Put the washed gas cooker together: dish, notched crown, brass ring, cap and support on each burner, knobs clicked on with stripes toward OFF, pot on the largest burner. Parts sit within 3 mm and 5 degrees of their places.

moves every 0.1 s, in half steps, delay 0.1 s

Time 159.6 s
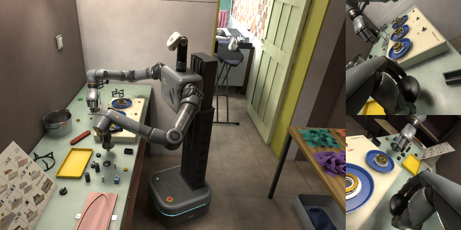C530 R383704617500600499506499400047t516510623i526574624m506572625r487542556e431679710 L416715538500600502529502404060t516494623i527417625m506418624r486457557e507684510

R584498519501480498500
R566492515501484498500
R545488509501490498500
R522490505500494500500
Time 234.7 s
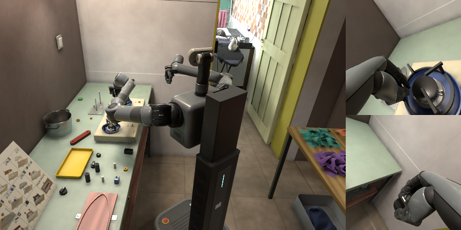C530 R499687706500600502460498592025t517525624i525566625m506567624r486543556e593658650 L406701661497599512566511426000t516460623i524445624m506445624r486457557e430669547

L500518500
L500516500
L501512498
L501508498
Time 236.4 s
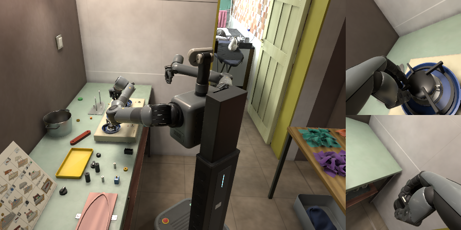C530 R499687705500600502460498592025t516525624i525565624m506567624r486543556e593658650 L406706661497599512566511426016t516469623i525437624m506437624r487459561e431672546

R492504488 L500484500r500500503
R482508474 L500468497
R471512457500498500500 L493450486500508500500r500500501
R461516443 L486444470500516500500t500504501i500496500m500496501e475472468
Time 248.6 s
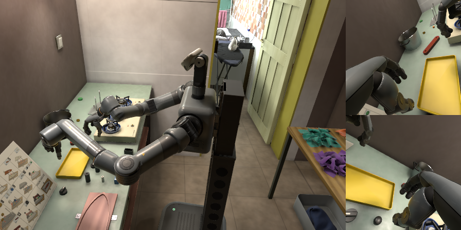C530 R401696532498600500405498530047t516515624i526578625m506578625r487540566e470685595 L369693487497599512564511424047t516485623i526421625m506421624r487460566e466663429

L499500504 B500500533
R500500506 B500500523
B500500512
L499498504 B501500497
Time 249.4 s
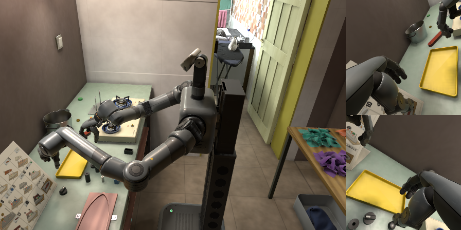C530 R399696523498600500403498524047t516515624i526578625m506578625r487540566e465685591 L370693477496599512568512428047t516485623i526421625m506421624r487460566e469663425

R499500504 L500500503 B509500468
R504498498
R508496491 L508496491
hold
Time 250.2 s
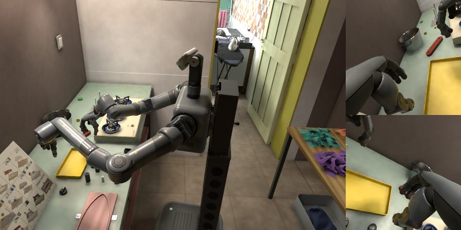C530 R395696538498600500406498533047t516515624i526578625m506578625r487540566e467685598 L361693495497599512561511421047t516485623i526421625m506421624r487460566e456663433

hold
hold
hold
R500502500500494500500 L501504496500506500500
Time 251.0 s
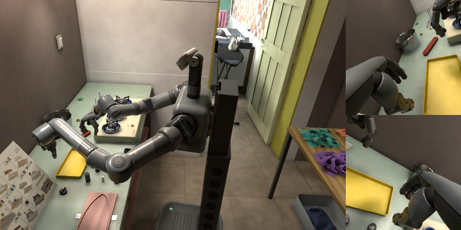C530 R395697537498600500403498525047t516515624i526578625m506578625r487540566e468685600 L362694493498599511554510416047t516485623i526421625m506421624r487460566e455663433

R503500484500464500500 L509502465496534499500
R503500484500460500500 L511500465496538499500
R503498484500460500500 L511500465497538500500
R503498484500462500500 L511502465497536500500
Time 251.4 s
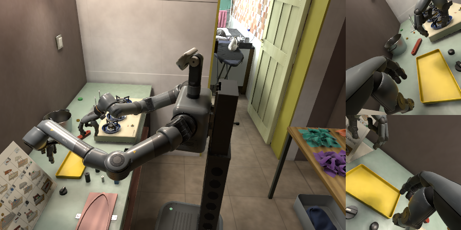C530 R396697534498600500400498499047t516515624i526578625m506578625r487540566e468686603 L364695485501600509531508405047t516485623i526421625m506421624r487460566e453663436

R503498481500462500500 L511506465497536500500
R503500481500462500500 L511510465497536500500
R503500481500462500500 L511514465496536502500
R503502484500462500500 L511520465496536502500
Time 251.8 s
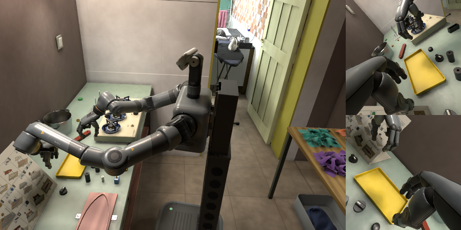C530 R396697530499600500405499470047t516515624i526578625m506578625r487540566e469685605 L367696478502600507504507400047t516485623i526421625m506421624r487460566e450661440

R503502484499462502500e498490512 L511526465496536502500
R503504484499462502500 L513536466497536500500
R501506483500462500500 L513542466497536500500
R501510483500462500500 L510554469496532502500
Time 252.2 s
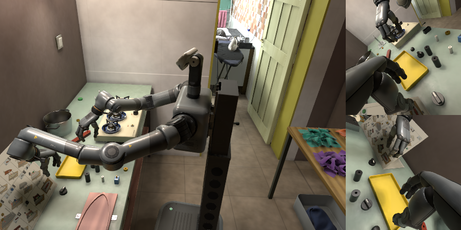C530 R397697526498600499417498444047t516515624i526578625m506578625r487540566e468683607 L369702470502600504477504403047t516485623i526421625m506421624r487460566e446660446

R503514481500462500500 L508560475497526503500
R504518483500462500500 L505552485499516502500
R504524483500462500500 L502536494
R503534481500462500500 L501516498
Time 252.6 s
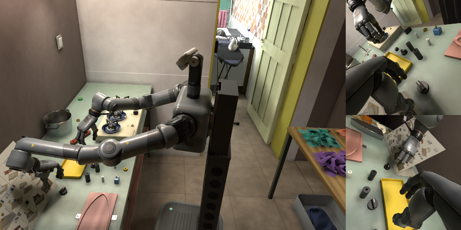C530 R397700522499600499437498422047t516515624i526578625m506578625r487540566e468682606 L371714464501600502459503409047t516485623i526421625m506421624r487460566e443661454

R503546481500462500500 L501506498
R502558486500468500500
R501566490500476500500
R501556496500484500500
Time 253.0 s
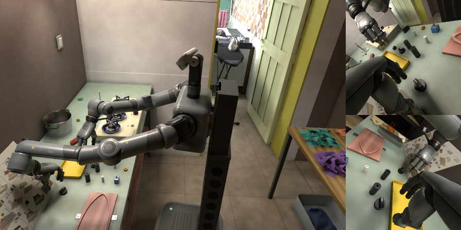C530 R398710518499600499460498408047t516515624i526578625m506578625r487540566e467683604 L371717464501600502459502409047t516485623i526421625m506421624r487460566e443662454

R501540498
R501520498
hold
hold
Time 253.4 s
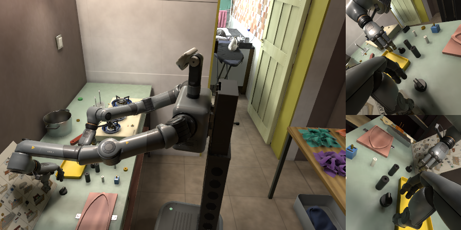C530 R398719517499600498467498406047t516515624i526578625m506578625r487540566e468685602 L371717464501600502459502409047t516485623i526421625m506421624r487460566e443662454

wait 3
R500498500
hold
hold
R501500498
hold
hold
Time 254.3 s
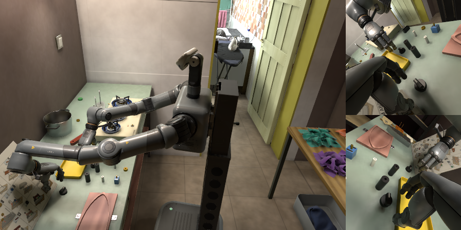C530 R398719517499600498467498406047t516515624i526578625m506578625r487540566e468685602 L371717464501600502459502409047t516485623i526421625m506421624r487460566e443662454

hold
hold
Le498510506
hold
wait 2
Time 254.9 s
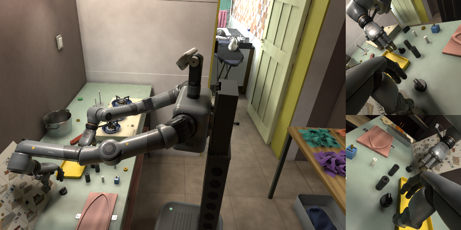C530 R398719517499600498467498406047t516515624i526578625m506578625r487540566e468685602 L371717464501600502459502409047t516485623i526421625m506421624r487460566e443663455

R506502492 L510502501500504500500
R514508486500498500500 L521508503500508500500
R521518478 L531518500500508500500
R522526477 L534524500500510500500
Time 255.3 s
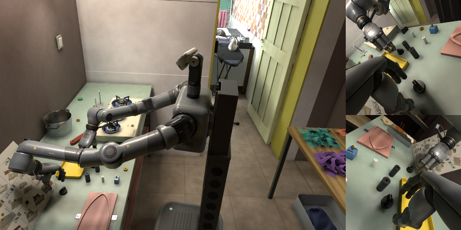C530 R400720516499600498467498406047t516515624i526578625m506578625r487540566e468686602 L373717464501600502456502410047t516485623i526421625m506421624r487460566e445666451

R514528483 L526526501
R508526491 L512524502500504500500
R504524498498500499500 L504524501
R500522500 L502524501
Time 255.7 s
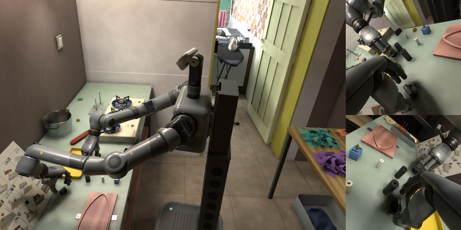C530 R403726512499600499468498405047t516515624i526578625m506578625r487540566e470689600 L378723464501600501452501412047t516485623i526421625m506421624r487460566e450671445

R500520500 L500520500
R500518500 L500518500
R500514503 L500514500
R500510500 L502510501
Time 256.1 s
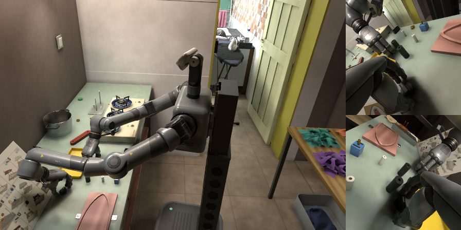C530 R403730512500600498468498405047t516515624i526578625m506578625r487540566e471691600 L378727464501600501451501413047t516485623i526421625m506421624r487460566e449673447

R500506500
hold
Rt501500500
Rt501506500i499494500m500494500 Lt501494500i499506500m500505500
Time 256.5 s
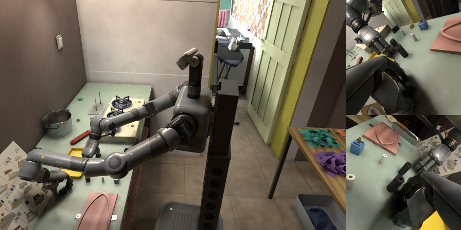C530 R403731512500600498468498405047t516515624i526578625m506578625r487540566e471691600 L378729465501600501451501413048t516485623i526421625m506421624r487460566e449673447

Rt500512500i499489500m500489500 Lt501488500i499511500m500511500
Rt500512500i499488500m500488500 Lt500488500i499512500m500512500
Rt500512500i499494500m500495500 Lt500489500m500511500
Rt501505500i499495500m500494500 Lt500503500i500501500m500505500
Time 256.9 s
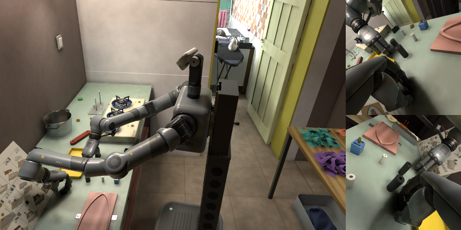C530 R403731512500600498468498405030t516522624i525568625m506568625r487540566e471691600 L378728465501600501451501413029t517476623i526431625m506431625r487460566e449673447

Rt501509498i500494499m500496499 L498502499t501492498i500505498m500503498
Rt504529490i499484495m500486494r500501498 Lt503471490i499515495m500512494r500500498
Rt506546478i498476490m500479489r500500497 L498502499t504461485i498519494m500515493r500500497
Rt508550474i498474489m500478488 Lt504464485
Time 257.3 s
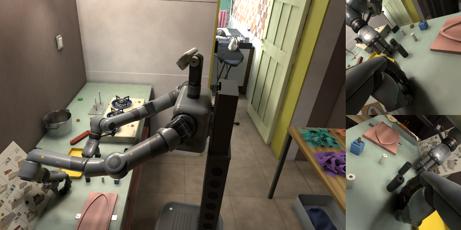C530 R403731512500600498468498405025t516524623i525566625m506564624r487540566e471691600 L378729464501600501451501413025t516475623i525433624m506434624r487460566e449673447

Rt508550473i498471488m500476488r500500497 Lt505464485i498520494m500517493r500500497
Rt508548474r500500497 Lt506465486r500500497
Rt508545477i498473489m500478489
Rt508540482i498477491m500480491r500500497 Lr500500497
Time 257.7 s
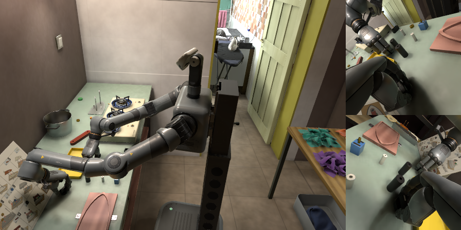C530 R403731512500600498468498405023t514526623i525566625m506565624r487540562e471691600 L378729464501600501451501413024t516474623i525433625m506433624r487460562e449673447

Rt507533487i498480493m500483493
Rt507527491i499483495m500486495r500501497 Lt506467487i498519494m500517493r500499497
Rt506523493i499485496m500488496 L499502502
Rt506521494i499487496m500490496r500501498 Lt505468488m500516494r500499498
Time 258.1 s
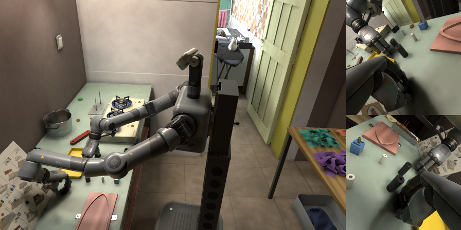C530 R403731512499600498468498405024t515525623i525567625m506565624r487541559e471691600 L378729464501600501451501413024t516474623i525433625m506433624r487459559e449673447

Rt504520494i499486496r500501498 Lm500515494r500499498
Rt504521494 L498502499i499518494
Rt505528490i499482494m500487494r500501499 Lt505469488r500499499
R502502501t506537485i498478492m500483492r500501500 L500500500
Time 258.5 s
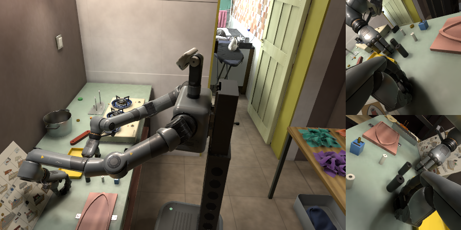C530 R403731512499600498468498405024t516525623i525567625m506565624r487542556e471691600 L378729464501600501451501413024t517474623i525433625m506434624r487458557e449673447

R502490501t506538485m500482492 L500486500t505467487i498519494m500516493
R500470503t506538484i498477491 L500470503502498501500
R502444513500502500500t506539484 L507448514502494501500
R505428528500508500500t506536486i498479493m500484493 L516436527500490500500
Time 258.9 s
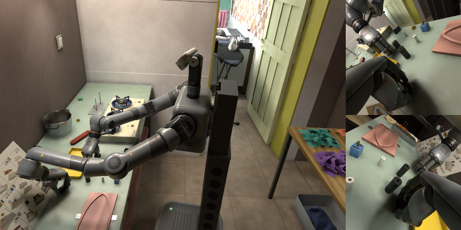C530 R403727513500600498467498405024t516525623i525566625m506564624r486543557e471690600 L378724465500600502453502412024t517474623i525433625m506434624r486458556e450673446

R508424552500514500500t505529490i499483494m500488495r500501499 L525434548500480500500
R513428574500520500500t505526492i499484495m500489496 L534440568500472500500t505465486i498520493m500517493e538504449
R516438590500524500500 L542448580501468498500t506462483i498522492m500519491
R518448596500528500500t504528491 L545458586501464498500t506458480i498524491m500521490
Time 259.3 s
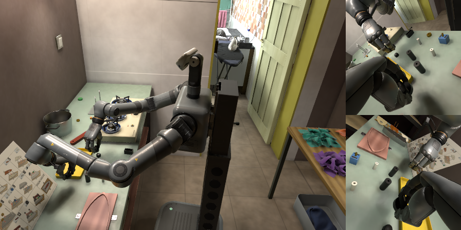C530 R405711525499600498456498410024t516525623i525566625m506564624r486544556e472688610 L384711477500600501467501406024t517474623i525433625m506434624r486458556e456673436

R519458601500528500500t504530490i499482494m500487495r500499500 L545468589501464498500
R520466603501528498500m500488495 L544474587502464501500
R520472606501530498500t505531489m500487494 L544480590502464501500t507459481m500520490
R520476606501530498500 L545482589501464498500t507460482i498523492m500520491
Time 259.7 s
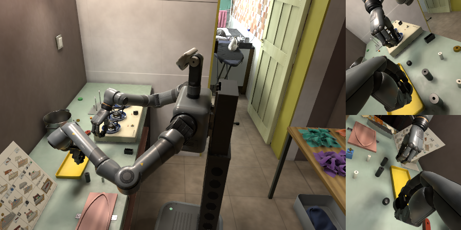C530 R409702547498600498438498421024t516525623i525566625m506564624r486543556e481688625 L394704496500600501494501400024t516474623i525433625m506434624r486458556e464675429

R523480606500530500500 L545486589501464498500t507462483i498522492m500519491
R524482607500530500500 L544490587502462501500
R524486607501532498500 L545492589502462501500t506463484i498521492m500518492
R524488607501532498500t504532489i498481494 L547492587500464500500t505464485i498521493
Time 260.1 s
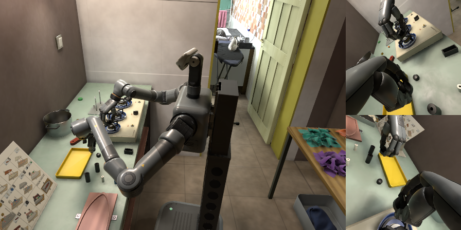C530 R414697570498600498422497438024t516525623i525566625m506564624r486543556e494688638 L404702515499600501521501402024t517474623i525433625m506434624r486458556e466677428

R524492607501530498500 L544494587500464500500m500517492
R527494607500530500500 L545498589501464498500
R528496606500532500500 L545498589502464501500
R528498606501532498500t505531490i499482494m500487495 L545498589502464501500
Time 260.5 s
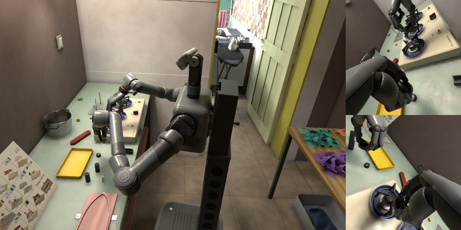C530 R420696594497600499409497458024t516525623i525566625m506564624r486543556e509687647 L414701534499600501546501411024t516474623i525433625m506434624r486458556e462681433

R528502606501530498500 L545498589500464500500
R530504604500530500500t505529490m500488495 L544500587500464500500
R531506605500532500500 L545500589500464500500
R531506605501532498500t504527491i499483494m500489495 L547500587500464500500t506465486i498520493m500517493
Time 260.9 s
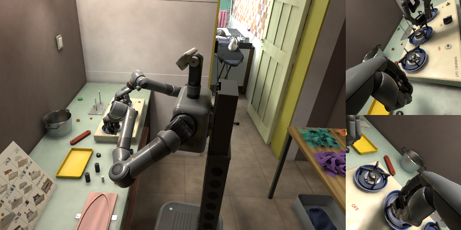C530 R426696617497600499402497481024t516525623i525566625m506564624r486543556e526686652 L424701553499600501568501427024t516474623i525433625m506434624r486458556e455686449

R532508604501532498500 L547500587502464501500
R532510604500530500500 L544502587502464501500
R535510604500530500500 L544506587500464500500
R535510604501532498500t504530490m500488495 L545508586500464500500
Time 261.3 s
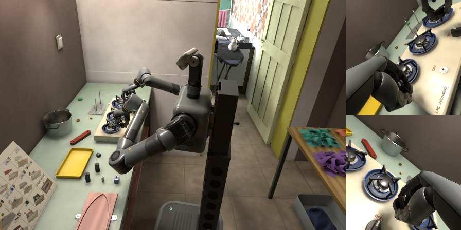C530 R433698640497600499400497504024t516524623i525566625m506564624r486543556e539686652 L433701572499600501586502448024t517474623i525432625m506434624r486458556e449689472

R535512604501532498500 L543512579499468502500e500486602
R537514602500532500500 L536516565499474502500e495468580
R538516601500532500500 L523520544500482500500e491464548
R538518598501530498500 L513520524503488500500e491472523
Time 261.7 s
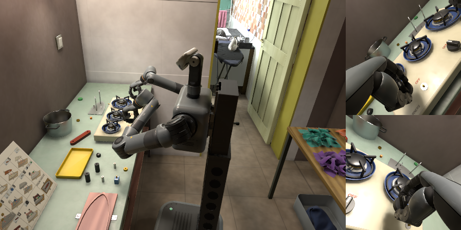C530 R442701662498600499404498528024t516525623i525566625m506564624r486543556e548688649 L442704588498600500595502469024t517474623i525432625m506434624r486458556e449686494

R534522587503528500500 L505512510e494486508
R527524573503524500500
R519526548501516498500 L498500499
R509522526500508500500
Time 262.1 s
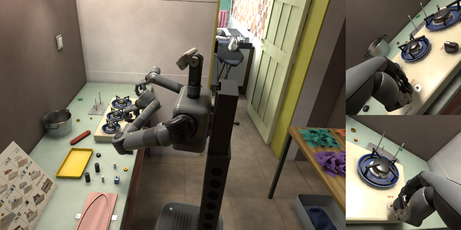C530 R449706680498600501411498546024t516525623i525566625m506564624r486543556e552689647 L443706590498600501596502472024t517474623i525432625m506434624r486458556e447682497

R503514508
R502504501
hold
hold
hold
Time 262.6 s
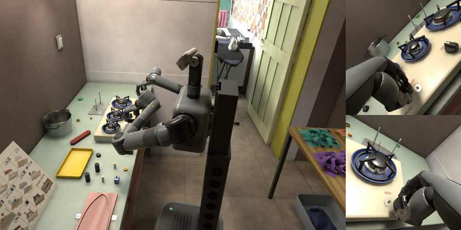C530 R449709682498600500412498548024t516525623i525566625m506564624r486543556e553690647 L443707590498600501596502472024t517474623i525432625m506434624r486458556e447682497

R488504492502506501500 L501504511498496499500e495484512
R479510485502512501500 L502510523498494499500e492470522
R477518483499512502500 L500516524500494500500e492468519
R483524489499510502500 L499522517501494498500e492472512
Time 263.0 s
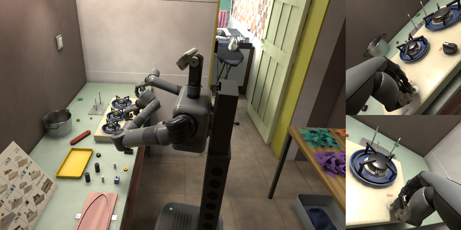C530 R447710680498600501415497553024t516525623i525566625m506564624r486543556e552691647 L443708593499600500597501475024t517474623i525432625m506434624r486458556e446679500

R492524494 L501524508e493480505
R498522496 L502522501e496488499
R500518497 L500518500e495490496
R500514500 L500514500e494488498
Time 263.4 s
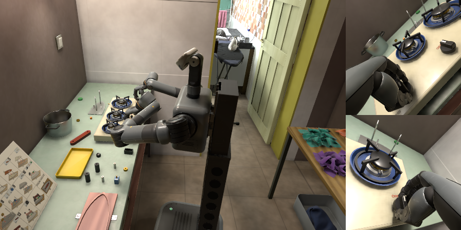C530 R445715679497600501417497555024t516525623i525566625m506564624r486543556e551693645 L443713595499600501597501477024t517474623i525433625m506434624r486458556e445674501

L498514499
R499506502 Lt505464484i498521492m500517492
Lt505462484i498522492m500518492
hold
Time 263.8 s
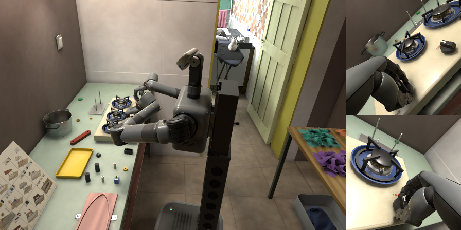C530 R445717679497600501417497555024t516525623i525566625m506564624r486543556e551693645 L443713595499600501597501477024t517474623i525433624m506434624r486458556e444672501

Lt506458480i498523491m500520491
Li498524491
R496502502
hold
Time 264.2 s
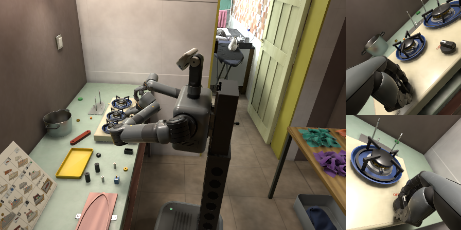C530 R445717679497600501417497555024t516525623i525566625m506564624r486543556e551694645 L443713595499600501597501477024t516474623i525433624m506434624r486458556e444672501

hold
hold
L498502499t507459481i498523492m500519491e494482500
L498492499e490466502
L497490500500502500500t507460482i498522492e493476499
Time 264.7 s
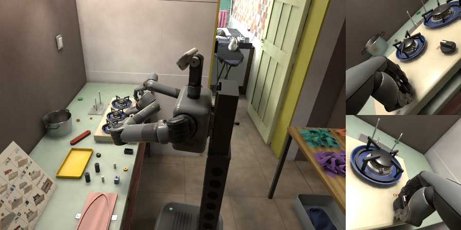C530 R445717679497600501417497555024t516524623i525566625m506564624r486543556e551693645 L443713595499600501597501477024t516474623i525433624m506434624r486458556e444671501

Rt506530490i499482494m500489496 L497494500t506466486i498520493m500516493e497490497
L497510500500502500500t505473491i499516495m500513495r500499499
R497502500 L497520500t504473491m500512495r500499500
L498516499
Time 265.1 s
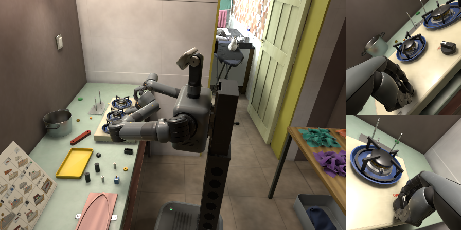C530 R445717679497600501417497555024t516524623i525566625m506564624r486543556e551693645 L443712595499600501597501476024t517474623i525433625m506434624r486457556e443668501

Lt504469489i499518495m500514495
Lt505463485i498521493m500517493
Lt506456478i498525490m500521490
L498502499t506455476i498527489m500523489
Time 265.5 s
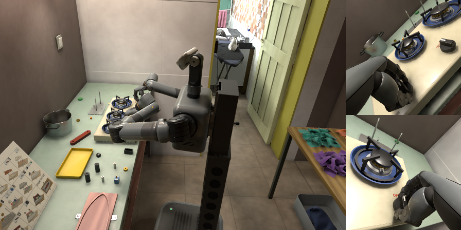C530 R445717679497600501417497555024t517524624i525566625m506564624r486543556e551693645 L443714595499600501597501476024t517474623i525432625m506434624r486457556e443668500

L498506499t506453475i498528488m500523488
L498510499m500524488
L498518499
Rt504529490i499483494 L500528497t509453474
